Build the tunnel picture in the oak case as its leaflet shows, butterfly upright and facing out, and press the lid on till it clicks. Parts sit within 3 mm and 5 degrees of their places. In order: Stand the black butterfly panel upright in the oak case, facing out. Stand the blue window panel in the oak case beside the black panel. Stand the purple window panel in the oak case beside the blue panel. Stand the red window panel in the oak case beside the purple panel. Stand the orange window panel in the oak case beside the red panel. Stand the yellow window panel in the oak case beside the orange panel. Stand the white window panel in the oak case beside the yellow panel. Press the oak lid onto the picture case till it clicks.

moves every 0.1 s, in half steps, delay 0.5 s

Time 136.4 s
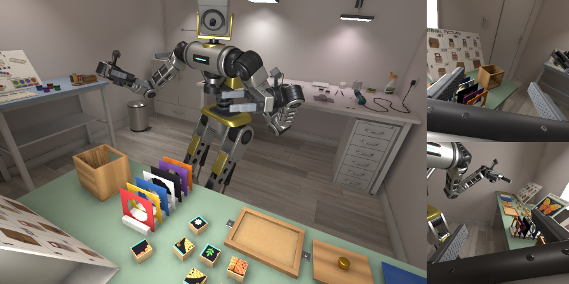C528 R427554476584507446454457423110e415585559 L516551410401507484484497599110e582594472

hold
B501500504
B505500513
B509500527
B514501540
R500500497 L502500499 B518501552
B522501561
B524501569
L500500500 B525502574
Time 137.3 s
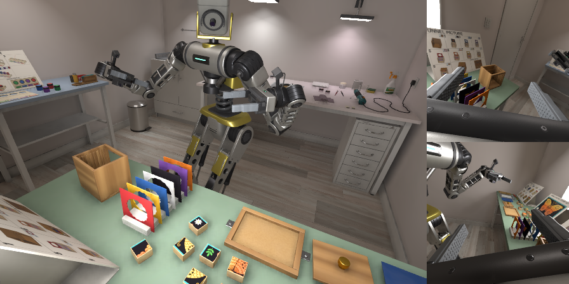C528 R428554471586507449457457421110e412585554 L518551409402507481480497598110e582594473

R502500499 B526502576
B526502576
B525502573
B523501568
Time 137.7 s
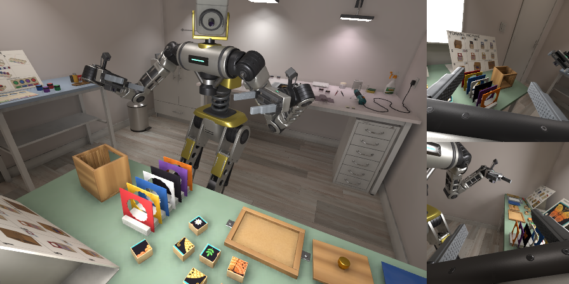C528 R430554454592507462469457415110e404585537 L529551405406507466466497594110e583594478

B521501560
B518501551
R498500501 B514501540
B509500527
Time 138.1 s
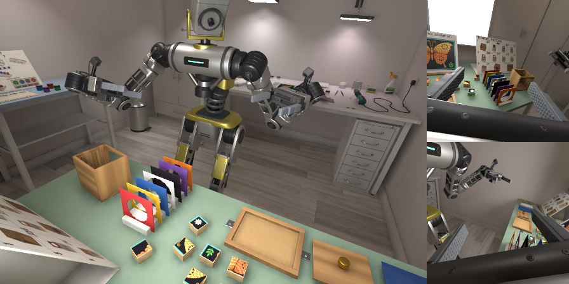C528 R440554429598507484489457410110e395585504 L547551404416507446446497584110e583594486

L498500501 B504500513
R497500502 L497500500
hold
hold
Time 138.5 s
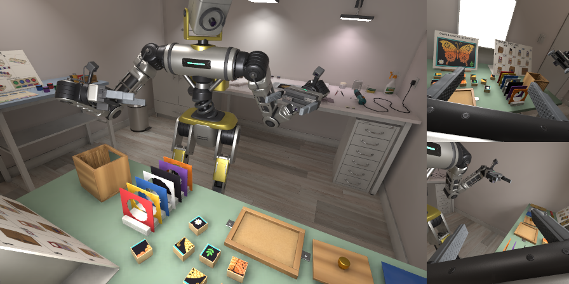C528 R450554412600507501504457410110e393585477 L560551405426507433433497574110e581594493

hold
R502506493504506505460
R504512486509512508460
R508520478516516513460
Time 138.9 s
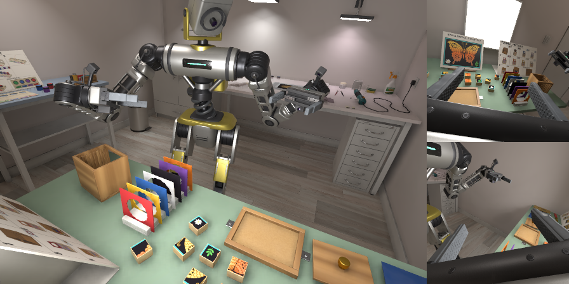C528 R452554409600507505507457410110e394585469 L562551406429507430430497571110e580594495

R509526473518520516460
R509526470519524521460
R508528471521526519480
R508528471521526519500
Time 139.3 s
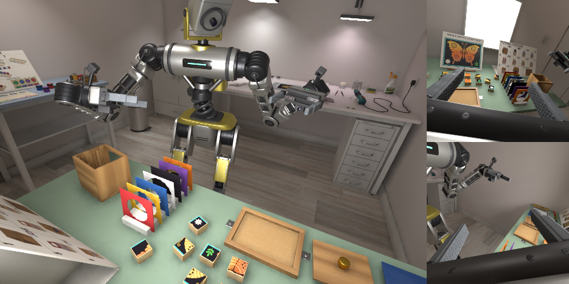C528 R452555408600509502505459409092e393585470 L562551406429507430430497571110e580594495

R508530471521524519500
R509528470521524519500
R508528471521526519500
R506528472519526521500
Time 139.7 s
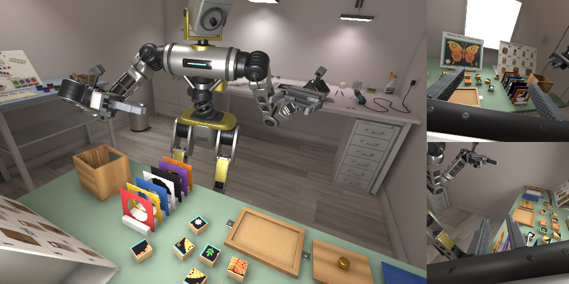C528 R454560402597522489495471404018e391583471 L562551406429507430430497571110e580594495

R506528472519524521500
R508530471521524519500
R510534471521524519500
R513538472518522516500
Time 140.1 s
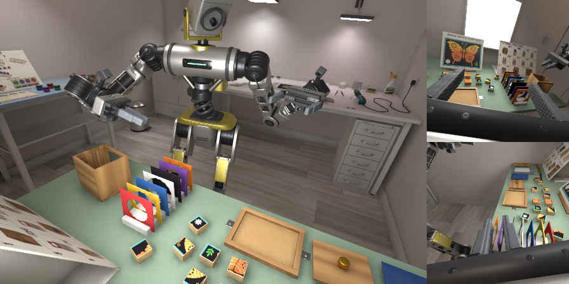C528 R456566396589538476481485403018e388580470 L562551406429507430430497571110e580594495

R517540474514518514500
R519540479510512510500
R519536485505506506500
R511520491
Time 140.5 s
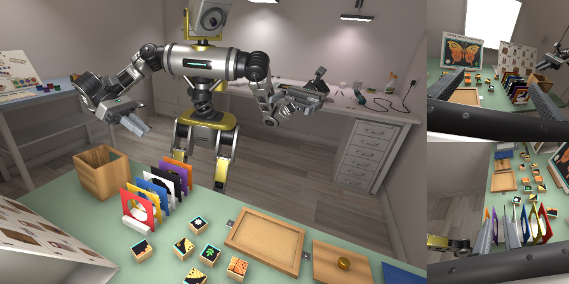C528 R458574389575557468463496407018e388576464 L562551406429507430430497571110e580594495

R505506496500502500500
R500500500
hold
hold
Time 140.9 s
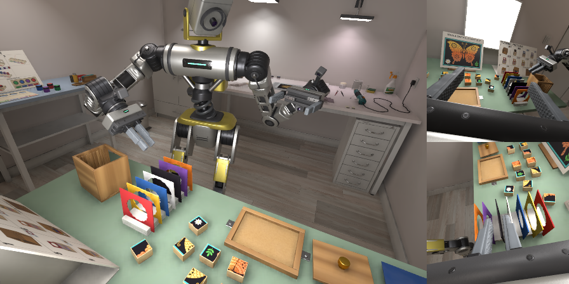C528 R462581385568565466455500411018e390576460 L562551406429507430430497571110e580594495

hold
R513514497
R526530494
R537540491
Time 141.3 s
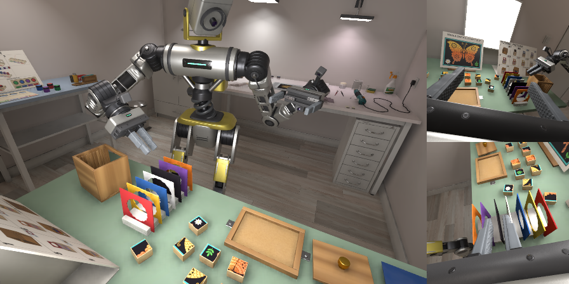C528 R463583384567565465454500411018e392577460 L562551406429507430430497571110e580594495

R537542491
R535540493500498500500
R528536493
R519532495
R510528497
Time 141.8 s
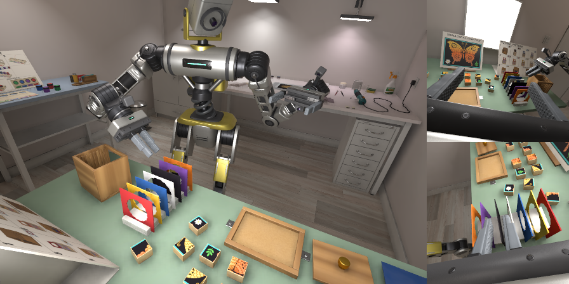C528 R465586384567565465454500411018e393578459 L562551406429507430430497571110e580594495

R503516498
hold
R500500500
hold
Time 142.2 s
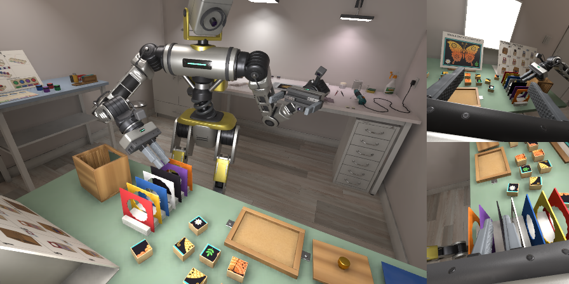C528 R472594382568565466455500411018e398581458 L562551406429507430430497571110e580594495

R500500500500500500482
hold
hold
hold
R500496500
